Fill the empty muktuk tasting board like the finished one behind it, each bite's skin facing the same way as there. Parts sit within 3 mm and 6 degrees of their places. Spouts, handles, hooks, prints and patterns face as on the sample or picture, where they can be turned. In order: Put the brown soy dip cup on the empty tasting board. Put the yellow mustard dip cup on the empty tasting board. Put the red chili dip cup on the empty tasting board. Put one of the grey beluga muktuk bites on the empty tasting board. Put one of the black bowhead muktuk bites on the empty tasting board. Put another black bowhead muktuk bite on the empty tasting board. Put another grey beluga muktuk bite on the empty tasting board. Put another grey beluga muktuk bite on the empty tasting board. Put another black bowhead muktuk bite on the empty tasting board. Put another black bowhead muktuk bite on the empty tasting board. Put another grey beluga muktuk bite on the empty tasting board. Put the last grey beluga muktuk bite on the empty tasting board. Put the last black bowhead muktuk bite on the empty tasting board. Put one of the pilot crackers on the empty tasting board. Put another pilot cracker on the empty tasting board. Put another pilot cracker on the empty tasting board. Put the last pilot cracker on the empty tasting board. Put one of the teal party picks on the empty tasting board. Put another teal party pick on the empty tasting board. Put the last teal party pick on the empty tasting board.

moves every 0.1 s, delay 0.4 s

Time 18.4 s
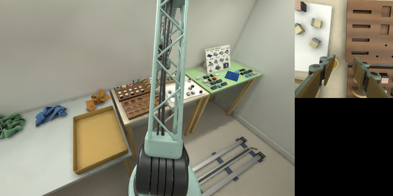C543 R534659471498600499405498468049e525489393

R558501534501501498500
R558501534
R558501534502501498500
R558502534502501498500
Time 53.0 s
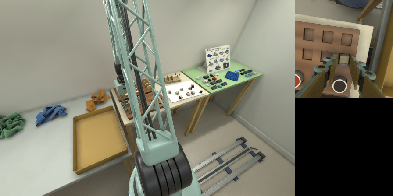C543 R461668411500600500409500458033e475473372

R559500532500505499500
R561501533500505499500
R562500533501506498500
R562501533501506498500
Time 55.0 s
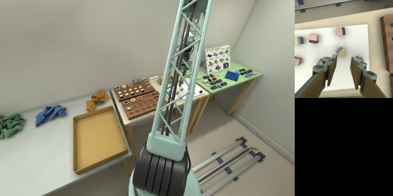C543 R571658468498600499401498490037e545490390

R553514529502505498500
R543523523502504497500
R527524516
R514517508502501498500
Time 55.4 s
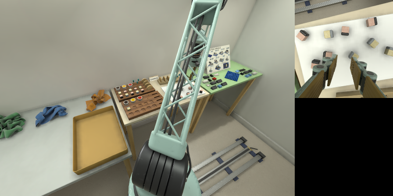C543 R599658483498600498400498498037e562506398

R505509503502501498500
hold
hold
hold
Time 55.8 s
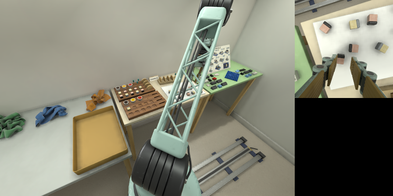C543 R614666490499600498400499502037e570518403

R500504500
R500508500
R500513501
R500515501
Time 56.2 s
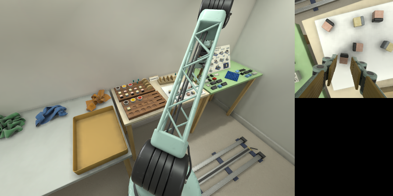C543 R615667491500600500400500503037e570518403

R500515500
R500512499
R500507500
R500504500
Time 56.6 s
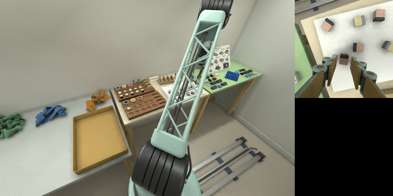C543 R615670491500600500400500503037e570521404

hold
R500500500
hold
R500500501500500500487
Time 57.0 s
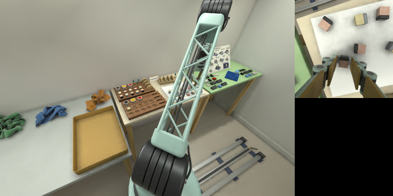C543 R615675491500600500400500503037e571522405

hold
R500500500
hold
hold
hold
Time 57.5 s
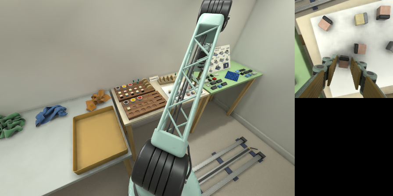C543 R615675491500600500400500503037e571522405

hold
hold
R500496500
R499489500
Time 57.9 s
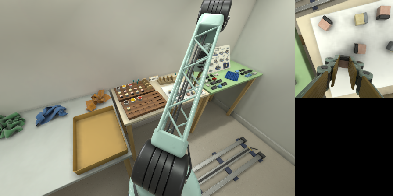C543 R615675491500600500400500503024e571522405

R495476497
R489467493500499500500
R477466485500498500500
R465473477499497500500
R453484469499496500500
R447493466499495500500
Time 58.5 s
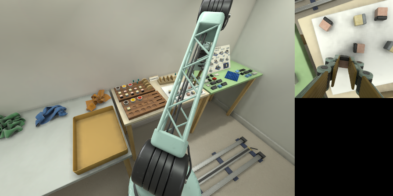C543 R614669490501600500400501503024e568516402

R443499463499494501500
R443500463498494501500
R443500463498495501500
R443500464498495502500
